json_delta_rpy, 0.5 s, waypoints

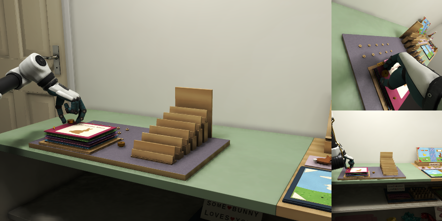R 372 -380 78, 0 0 -100, 37 -93 0, 33, tips 15 24 124, 23 72 125, 7 72 125, -10 40 66, -22 40 57. Base. Camera -793 -989 400, 95 21 -23, 21 -98 -1

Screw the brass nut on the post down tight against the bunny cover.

{"arm": {"position": {"x": -0.3, "y": -0.1, "z": -0.5}, "rotation": {"roll": 0.1, "pitch": -0.1, "yaw": -0.5}, "grip": 0.03, "thumb": {"thumb_x": 0.6, "thumb_y": 10.0, "thumb_z": -0.3}, "index": {"index_x": 0.0, "index_y": -9.7, "index_z": -0.4}, "middle": {"middle_x": 0.0, "middle_y": -9.8, "middle_z": -0.4}, "ring": {"ring_x": 0.0, "ring_y": 0.0, "ring_z": 0.2}, "little": {"little_x": 0.5, "little_y": -0.5, "little_z": 2.0}}, "base": {"forward": -0.1, "left": 0.0, "turn_left": 0.0}}
